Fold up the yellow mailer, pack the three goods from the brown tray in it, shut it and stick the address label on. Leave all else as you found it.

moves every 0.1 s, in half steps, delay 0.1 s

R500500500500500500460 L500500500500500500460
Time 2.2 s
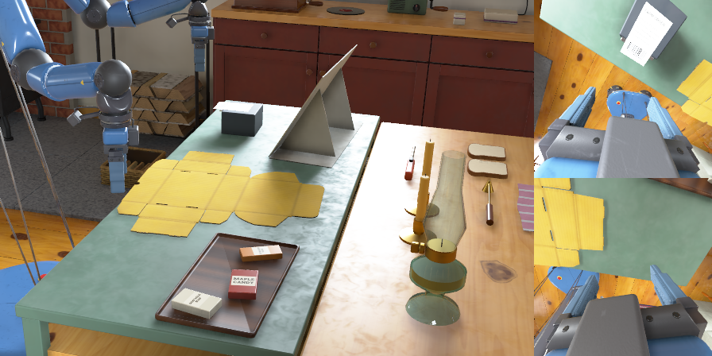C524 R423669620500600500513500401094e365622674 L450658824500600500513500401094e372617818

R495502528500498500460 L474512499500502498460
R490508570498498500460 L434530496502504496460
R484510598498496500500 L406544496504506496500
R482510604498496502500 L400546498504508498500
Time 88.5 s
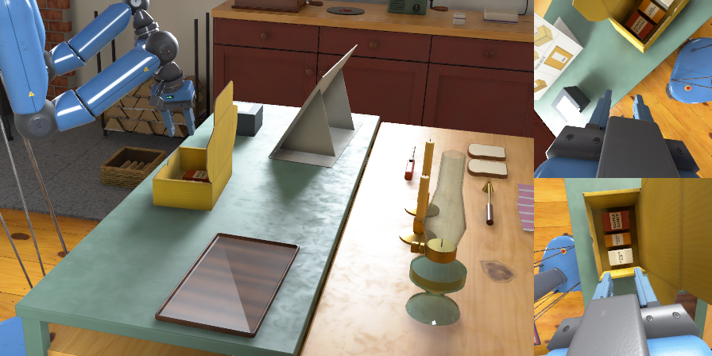C524 R451660678517595525599484494040e376640638 L432653760537592485411530466040e347640743

R490458492506442473500
R493474494504464482500
hold
hold
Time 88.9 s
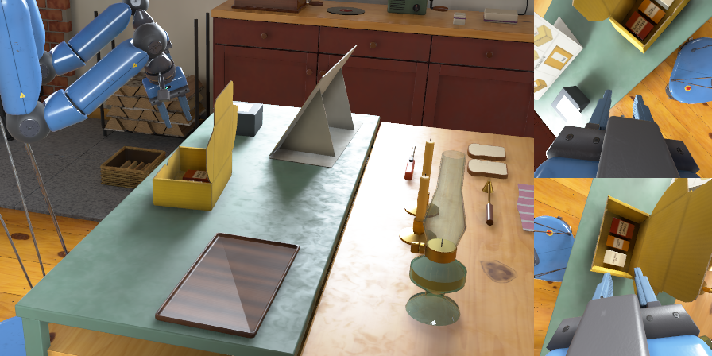C524 R450652676521591534591469526040e372641636 L432653759537592485411530465040e347640743

hold
hold
R500498500 B500500499
B500504492
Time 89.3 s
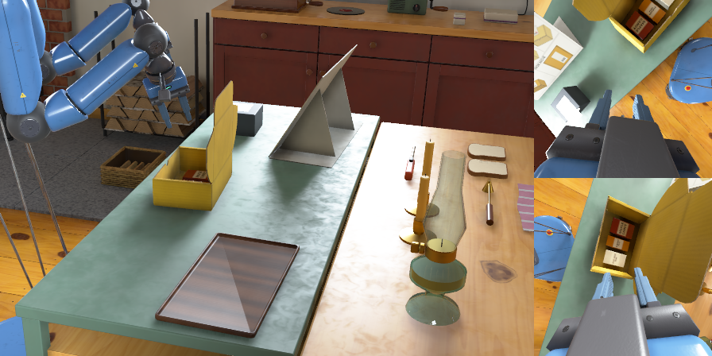C524 R450653677521592534591469526040e372641636 L432653760537592485411530465040e347640743

B501511479
B502520464
B503527452
L499502506500500500500 B503532442
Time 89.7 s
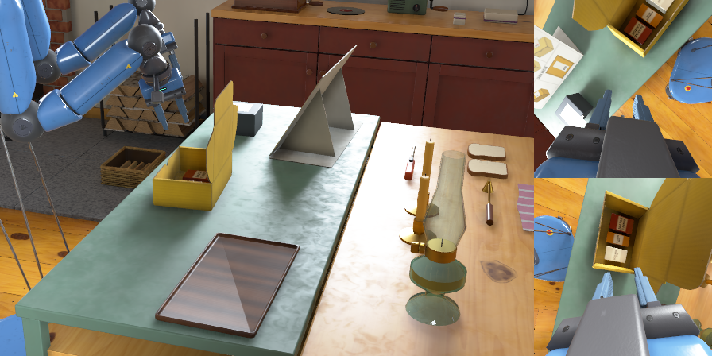C524 R448653672524591533593469519040e369641638 L437652756535592482408530473040e350640746

B504535434
B505537430
B505537429
B505535433
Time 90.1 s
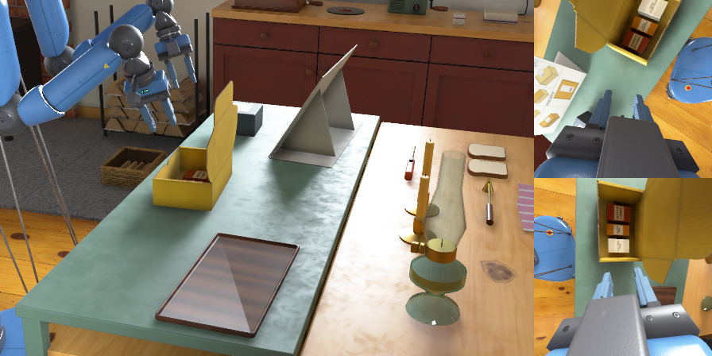C524 R441652665530592527595469499040e357641647 L448653750531592475405530492040e360640756

B504532440
R500500500 B503526450
L500498500 B502520462
B501513476
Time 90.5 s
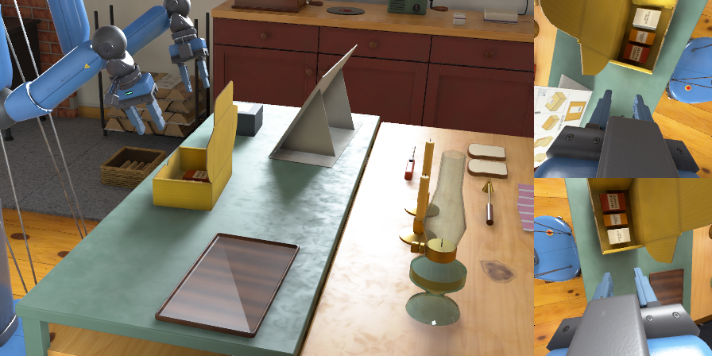C524 R436652660534592521594469483040e349641656 L457653742526592470405530508040e372640763

hold
hold
hold
hold
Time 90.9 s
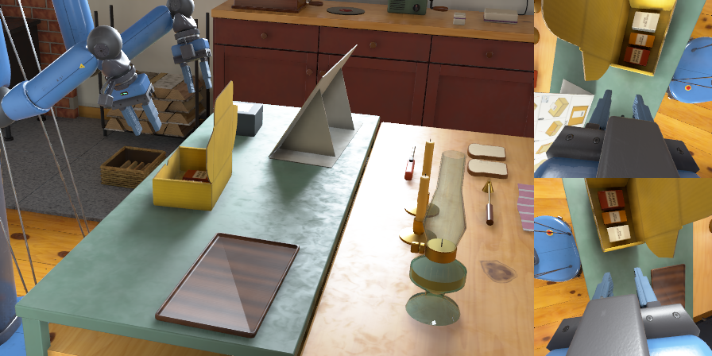C524 R434652659535592520593469480040e347641659 L458653740525592470405530511040e375640765

hold
hold
hold
hold
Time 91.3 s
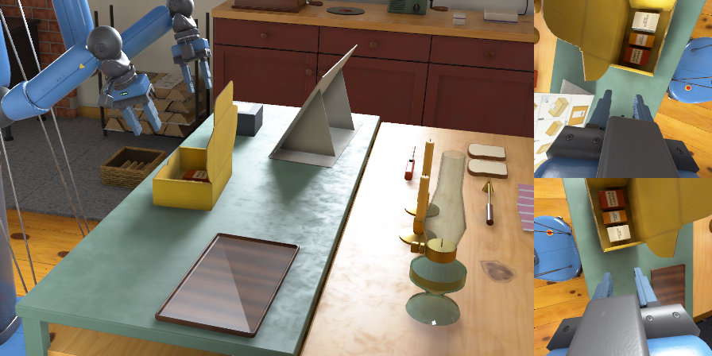C524 R434652659535592520593469480040e347641659 L458653740525592470405530511040e375640765

hold
R543500496501500504500 L530500487501500504500
R586502495502500508500 L560502477502500506500
R605504495503500510500 L573502473502502508500
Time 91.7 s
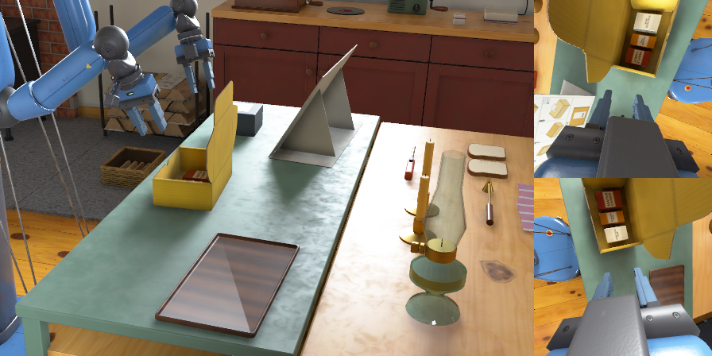C524 R440652658533592521594471480040e351640658 L461652738524592470405528511040e378639764

R607504495503502510500 L575504473501502510500
R602502494502502514500 L572502474501502512500
R590500493502500516500 L562498476503502512500
R553496497 L535496486
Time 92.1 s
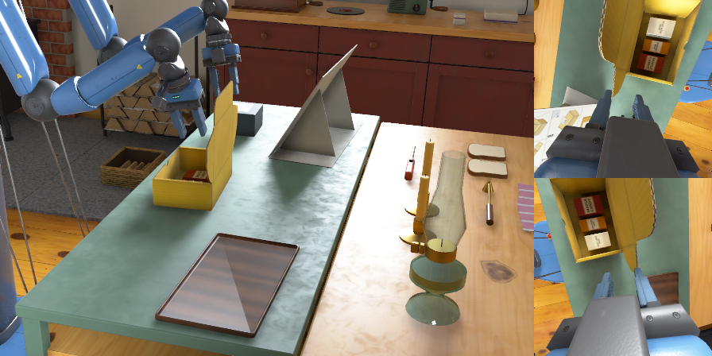C524 R463654657523595523596481479040e375634655 L478654733515595471403520513040e395634761

R516496500501500502500 L509496495501500502500
hold
hold
L498500501
